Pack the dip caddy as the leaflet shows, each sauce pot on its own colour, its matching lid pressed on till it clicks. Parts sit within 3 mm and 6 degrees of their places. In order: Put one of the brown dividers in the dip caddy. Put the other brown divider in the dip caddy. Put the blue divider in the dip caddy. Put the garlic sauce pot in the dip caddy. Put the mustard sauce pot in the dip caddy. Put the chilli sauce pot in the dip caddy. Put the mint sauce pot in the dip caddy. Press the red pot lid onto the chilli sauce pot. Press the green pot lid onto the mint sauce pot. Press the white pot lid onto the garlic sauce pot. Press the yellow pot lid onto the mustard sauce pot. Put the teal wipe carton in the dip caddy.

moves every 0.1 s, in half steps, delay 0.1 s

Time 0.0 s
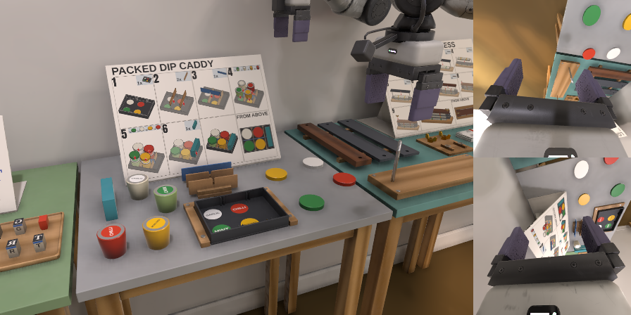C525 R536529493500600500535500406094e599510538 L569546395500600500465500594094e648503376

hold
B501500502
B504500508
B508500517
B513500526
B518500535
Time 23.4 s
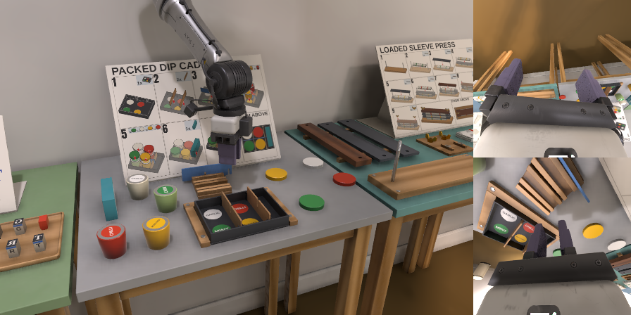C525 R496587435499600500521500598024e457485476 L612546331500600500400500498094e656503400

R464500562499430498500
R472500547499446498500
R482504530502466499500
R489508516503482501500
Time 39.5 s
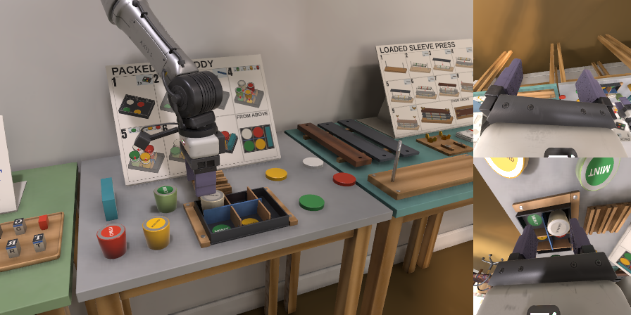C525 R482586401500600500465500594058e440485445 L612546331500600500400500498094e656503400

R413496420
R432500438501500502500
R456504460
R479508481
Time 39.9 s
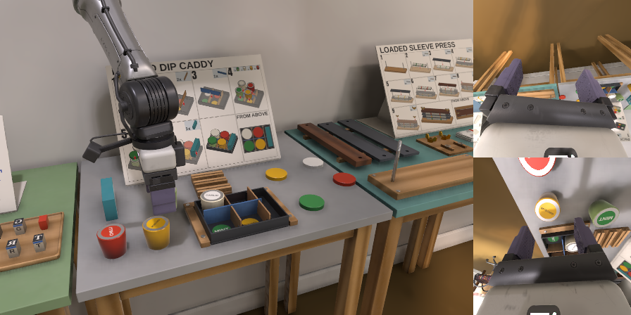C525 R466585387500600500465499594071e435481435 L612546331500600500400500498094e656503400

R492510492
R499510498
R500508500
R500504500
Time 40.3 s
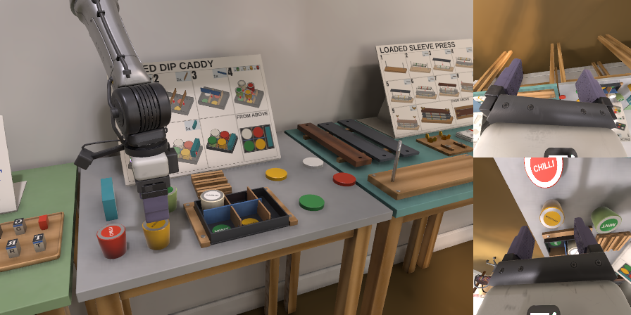C525 R464587385500600501465499594071e436482433 L612546331500600500400500498094e656503400

R500502500
hold
hold
R500510500
R500522500499500498500
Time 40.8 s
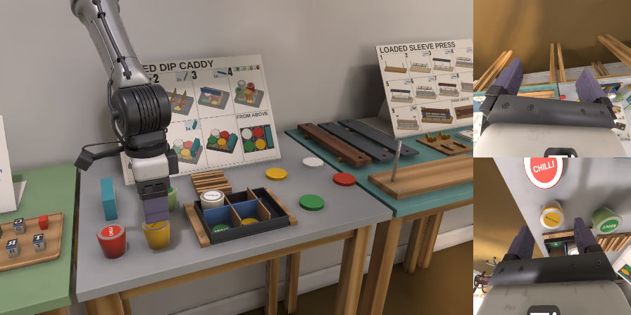C525 R464588385499600500465499593071e436482433 L612546331500600500400500498094e656503400

R502536499
R500542500
R500538500
R500528500498500501460
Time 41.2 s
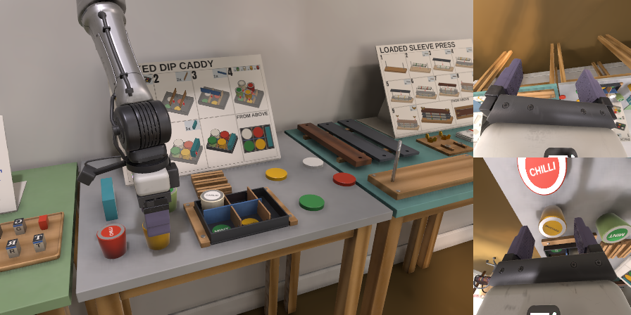C525 R464595385500600500465500593071e440486432 L612546331500600500400500498094e656503400

R500514500498500501460
R499506503500500500460
hold
R500500500500500500460
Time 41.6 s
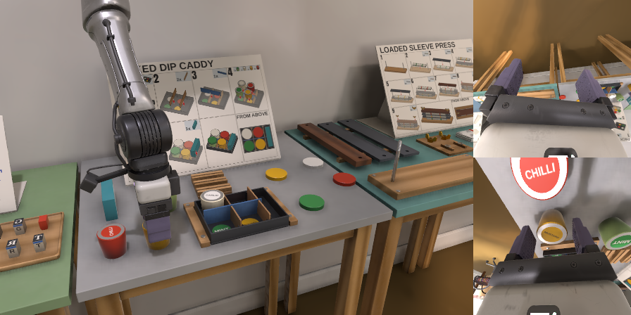C525 R464598385500600500464500593061e442489432 L612546331500600500400500498094e656503400

R501500497500500500460
R500500500500500500460
R500500500500500500490
R500498500500500500490
R500486500500500500490
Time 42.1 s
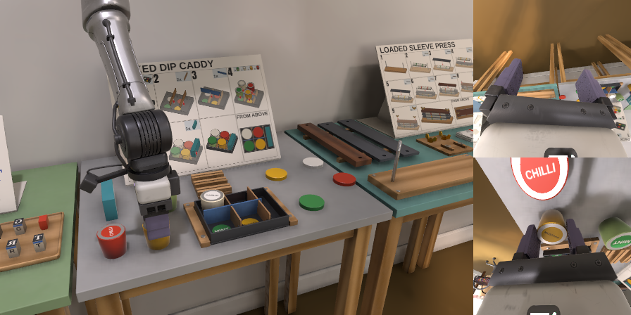C525 R464598385500600500464500593048e442489432 L612546331500600500400500498094e656503400

R503468501
R516446506
R541432513
R576448524
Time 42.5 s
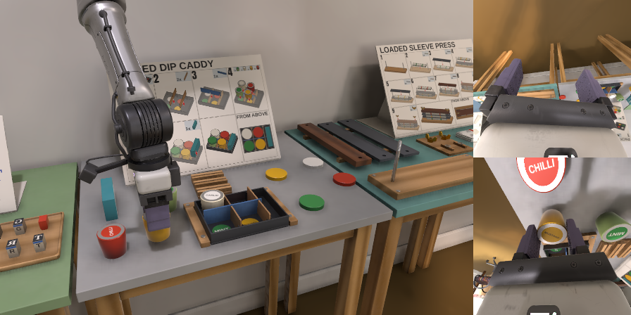C525 R466592385500600499464500593048e439485433 L612546331500600500400500498094e656503400

R608472532e526524530
R628492538
R629498540
R616500537
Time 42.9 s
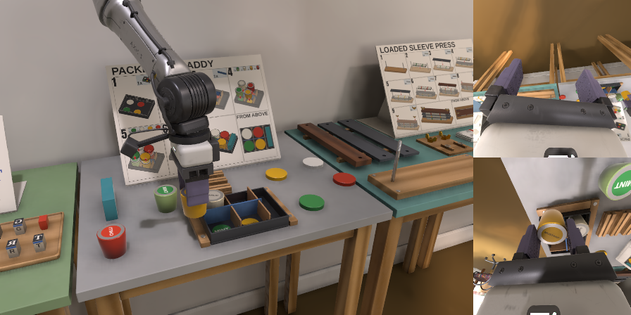C525 R485585391500600500464500593048e442488439 L612546331500600500400500498094e656503400

R599500531
R571504522
R542506512
R518508505
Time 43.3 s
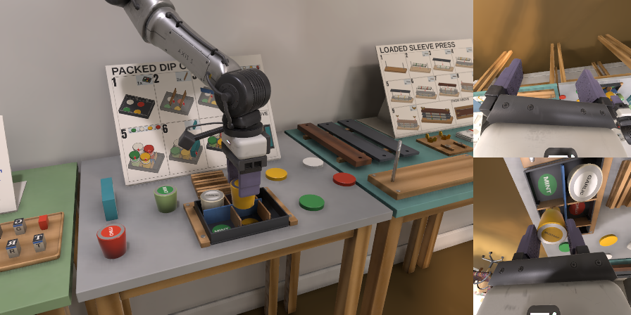C525 R506585398500600500465500593048e452496443 L612546331500600500400500498094e656503400

R503508503
R500508500
R499506498
hold
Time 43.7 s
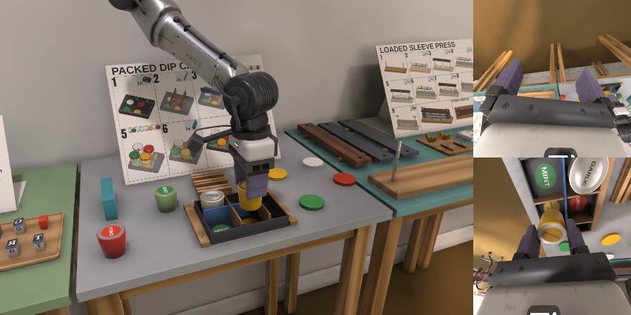C525 R508587399500600500464500593048e454497443 L612546331500600500400500498094e656503400

hold
R500500500
hold
R500502500
R498514501
R498528501
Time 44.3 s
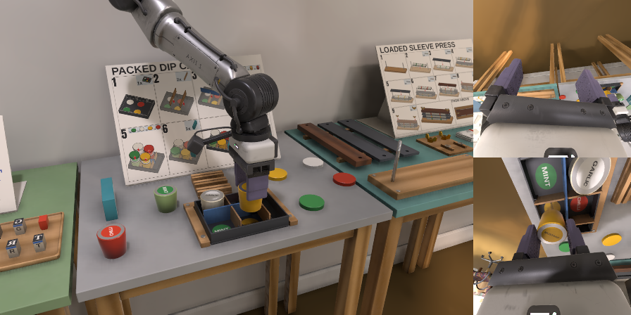C525 R508587399500600500464500593048e455498443 L612546331500600500400500498094e656503400

R500538500
R500542500
R500534500
R500522500
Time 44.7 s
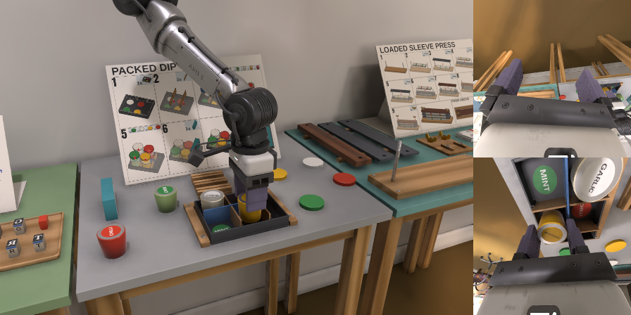C525 R508594399500600500464500593048e458500442 L612546331500600500400500498094e656503400

hold
R500502500
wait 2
R498502501501500502510
hold
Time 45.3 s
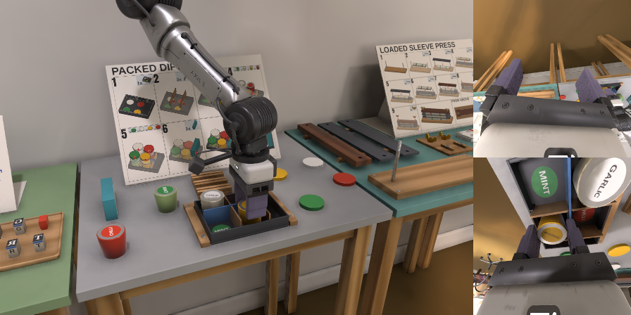C525 R508597398500600500464500593048e459501441 L612546331500600500400500498094e656503400

hold
hold
hold
hold
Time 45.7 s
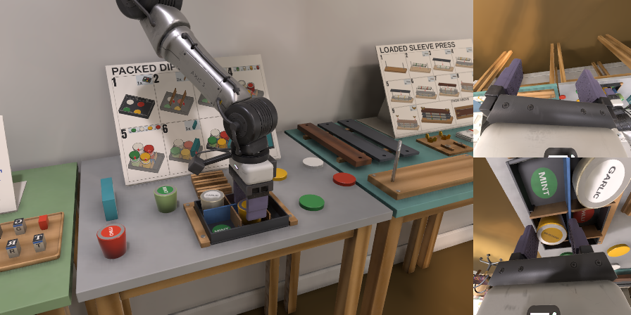C525 R508597399500600500464500593058e459501441 L612546331500600500400500498094e656503400

R502492499
R500480500
R493460499500496500500
R481442495500490500500
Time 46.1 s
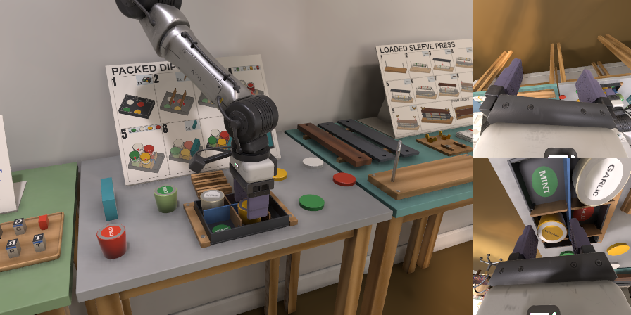C525 R508596399500600500464500593058e459500441 L612546331500600500400500498094e656503400

R455444487500476500513e441460491
R422464477500458500500e432452473
R395486469500444500500
R381496467502436499500
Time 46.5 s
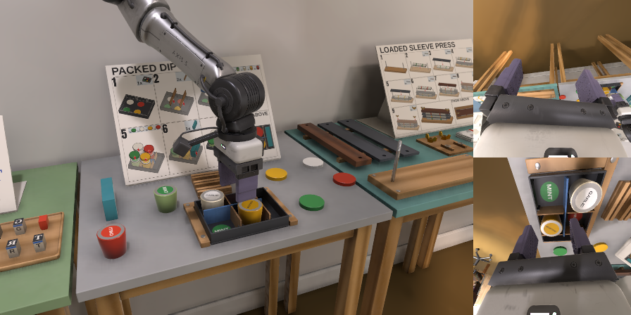C525 R499586396500600500449500586058e448493439 L612546331500600500400500498094e656503400

R376498467502432499500
R376498465500432500500
R376500467500432500500
R379500468500434500500
